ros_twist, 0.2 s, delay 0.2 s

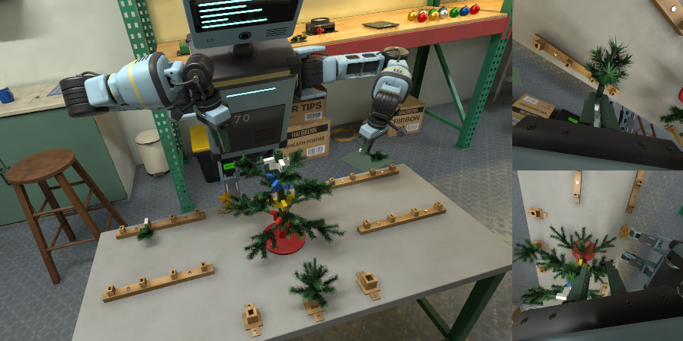R 385 -140 381, -7 13 -99, -92 -40 1, 30. L 283 383 185, -22 -9 -97, 39 -92 -1, 11. Base. Camera 1113 -186 769, -82 15 -56, 24 97 -9

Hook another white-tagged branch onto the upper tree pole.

right_twist: {linear: {x: -0.091, y: -0.214, z: -0.123}, angular: {x: 0.07, y: 0.05, z: 0.74}}
right_gripper: {position: 0.030}
left_twist: {linear: {x: 0.093, y: -0.199, z: 0.145}, angular: {x: 0.00, y: -0.02, z: 0.80}}
left_gripper: {position: 0.000}
cmd_vel: {linear: {x: 0.000, y: 0.000}, angular: {z: 0.00}}
